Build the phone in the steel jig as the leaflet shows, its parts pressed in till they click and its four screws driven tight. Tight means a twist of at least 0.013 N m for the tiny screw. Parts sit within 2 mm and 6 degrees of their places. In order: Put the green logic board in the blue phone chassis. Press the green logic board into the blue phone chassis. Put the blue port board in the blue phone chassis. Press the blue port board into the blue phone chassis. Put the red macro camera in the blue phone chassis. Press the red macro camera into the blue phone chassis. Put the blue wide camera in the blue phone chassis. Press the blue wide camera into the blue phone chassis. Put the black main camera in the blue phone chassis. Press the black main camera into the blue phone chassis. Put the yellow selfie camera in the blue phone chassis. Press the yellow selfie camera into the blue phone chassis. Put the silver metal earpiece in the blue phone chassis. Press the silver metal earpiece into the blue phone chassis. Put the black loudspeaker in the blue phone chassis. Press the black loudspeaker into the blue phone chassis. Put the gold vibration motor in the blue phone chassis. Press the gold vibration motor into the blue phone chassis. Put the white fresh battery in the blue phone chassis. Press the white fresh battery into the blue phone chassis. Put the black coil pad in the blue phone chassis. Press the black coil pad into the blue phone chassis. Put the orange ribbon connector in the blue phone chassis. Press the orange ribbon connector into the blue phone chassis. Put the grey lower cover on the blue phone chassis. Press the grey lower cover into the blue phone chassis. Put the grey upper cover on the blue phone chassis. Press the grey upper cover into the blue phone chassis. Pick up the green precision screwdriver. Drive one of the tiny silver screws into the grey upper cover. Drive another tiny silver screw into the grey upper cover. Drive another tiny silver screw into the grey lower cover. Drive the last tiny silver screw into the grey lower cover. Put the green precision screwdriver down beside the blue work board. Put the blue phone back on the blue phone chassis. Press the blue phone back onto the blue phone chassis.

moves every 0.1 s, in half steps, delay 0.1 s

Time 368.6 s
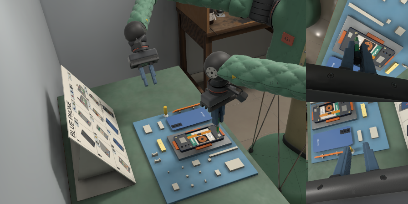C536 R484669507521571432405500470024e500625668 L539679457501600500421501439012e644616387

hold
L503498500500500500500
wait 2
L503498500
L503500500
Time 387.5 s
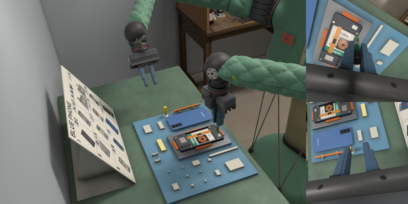C536 R484669507521571432405500470024e500625668 L539681457501600500544499410012e644615387

L504502498502600501500e491524498
L503502500500562500500
hold
hold
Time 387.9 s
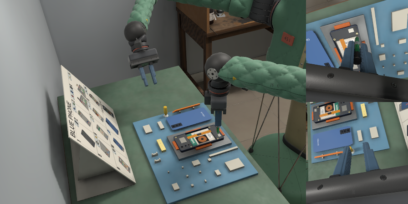C536 R484669507521571432405500470024e500625668 L539681457500600500479500402012e644618387

hold
L503496500
L503490500500498500500
L503490500500486500500
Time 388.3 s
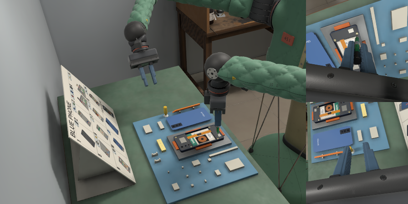C536 R484669507521571432405500470024e500625668 L539680457500600500478500403012e644618387

L503492500500466500500
L504494501500434500500e496492502
L504498501500406500500
L503496500499394502500e493486505
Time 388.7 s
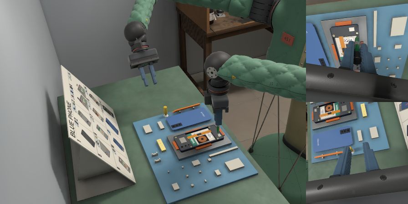C536 R484669507521571432405500470024e500625668 L540680457501600500505500400012e644617387

L501498498499396502500
L501498498500394500500e492486507
L503498500500394500500
L503496500500392500500e495482506
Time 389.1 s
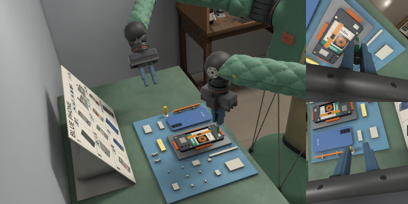C536 R484669507521571432405500470024e500625668 L539680457500600500575500434012e645613388

L503496500500394500500
L503496500500392500500e491484508
L503498500500394500500
L503496500500394500500e491482508
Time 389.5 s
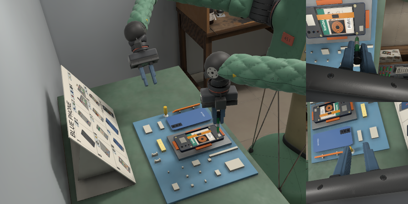C536 R484669507521571432405500470024e500625668 L539680457500600500599500510012e645608389

L503498500500394500500
L503496500500392500500e489480511
L504498501500392500500
L503496500500392500500e491480511
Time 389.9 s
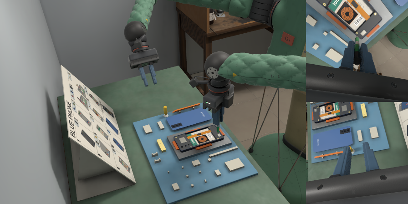C536 R484669507521571432405500470024e500625668 L540680457500600500561500579012e645603391

L503498500500394500500
L503496500500394500500e490478513
L503496500500394500500
L503496500500396500500e487480513
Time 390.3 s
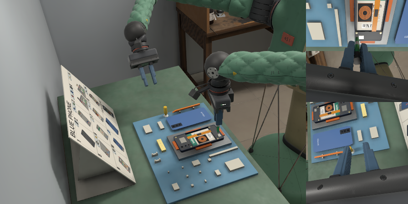C536 R484669507521571432405500470024e500625668 L539680457500600500482500598012e645597393

L503498500500394500500
L503498500499394502500e488474516
L503498500499392502500
L503496500500392500500e487470520
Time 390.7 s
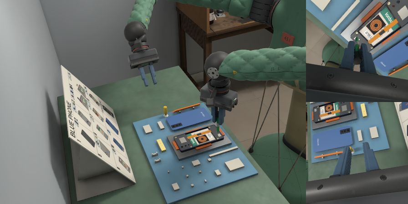C536 R484669507521571432405500470024e500625668 L539680457500600500417500556012e645590396

L504496498500394500500
L503496500500392500500e487468523
L503498500500398500500
L503496500499412502500e486474522
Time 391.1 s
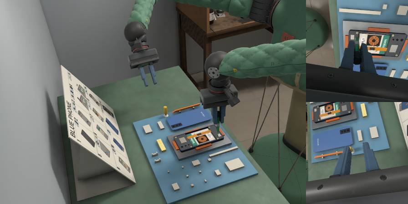C536 R484669507521571432405500470024e500625668 L540680457500600500403500476012e645582400

L503496500499424502500
L503496500500432500500e482462532
L503498500500456500500e481462534
L503496500
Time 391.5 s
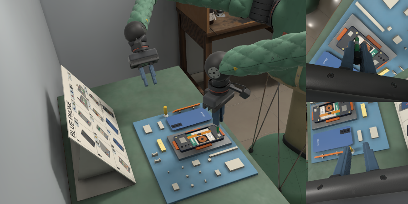C536 R484669507521571432405500470024e500625668 L540680457500600500434500425012e644574406

L504498498500498500500
hold
hold
hold
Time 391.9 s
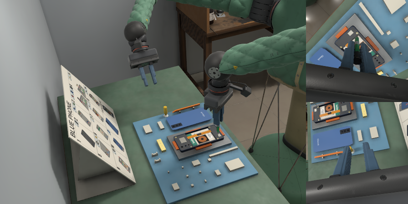C536 R484669507521571432405500470024e500625668 L540680457500600500439500421012e644571408

L502498501
hold
L503500500
L504502498
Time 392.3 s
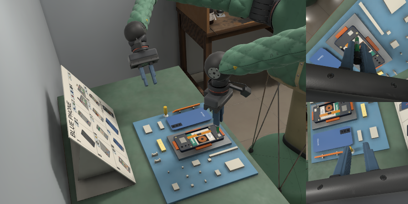C536 R484669507521571432405500470024e500625668 L539680457500600500439500421012e644571408

hold
hold
hold
L502498501
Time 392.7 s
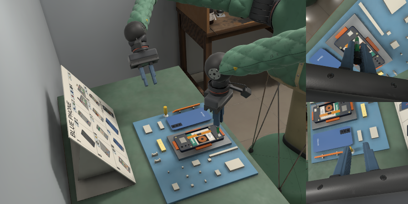C536 R484669507521571432405500470024e500625668 L540680457500600500439500421012e644572408

L499498502
L503498500
hold
L504496498
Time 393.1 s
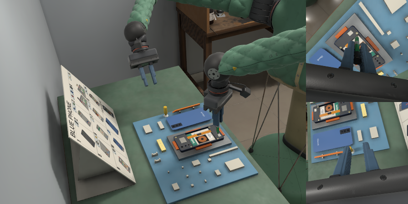C536 R484669507521571432405500470024e500625668 L539680457500600500439500421012e643572408

L501496498
L503498500
L504498501
hold
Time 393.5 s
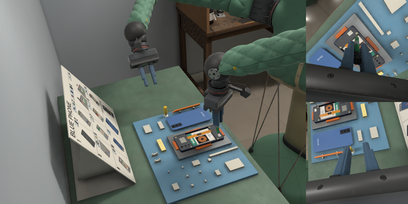C536 R484669507521571432405500470024e500625668 L539680457500600500439500421012e644572408

L501498498
L501498498
L503498502
L504498501e485502503
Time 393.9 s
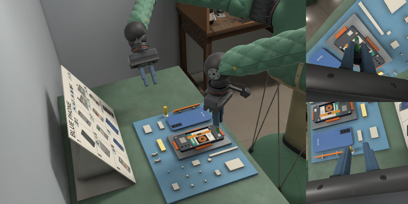C536 R484669507521571432405500470024e500625668 L539680457500600500439500421012e644572408

L503498500
hold
hold
hold
L502498497
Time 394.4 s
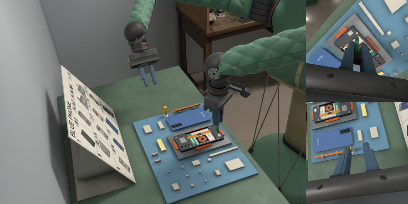C536 R484669507521571432405500470024e500625668 L539680457500600500439500421012e643571408

hold
L503498500
hold
hold
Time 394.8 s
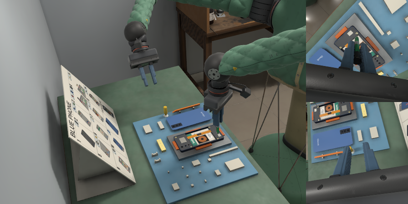C536 R484669507521571432405500470024e500625668 L539680457500600500439500421012e643571408

L504498498
L503498500
hold
hold
hold
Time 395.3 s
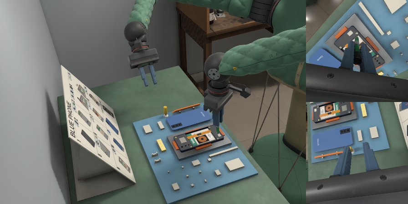C536 R484669507521571432405500470024e500625668 L539680457500600500439500421012e643571408

hold
L501498498
hold
L503500500
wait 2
L506502499
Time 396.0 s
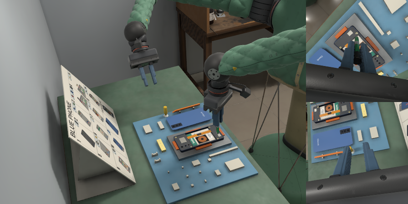C536 R484669507521571432405500470024e500625668 L539680457500600500439500421012e643571408

L506502499500502500500
L506504499500518500500
L504504498500540500500
L504504498501568498500e489540479
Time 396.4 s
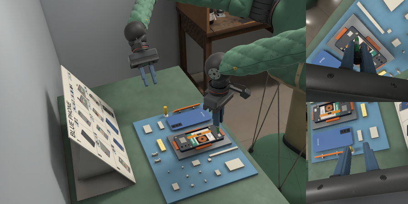C536 R484669507521571432405500470024e500625668 L539681457500600499431499427012e644572407

L504502498501592498500
L503502500502602501500e491550473
L503504500502604501500
L504504501500604500500e490548477
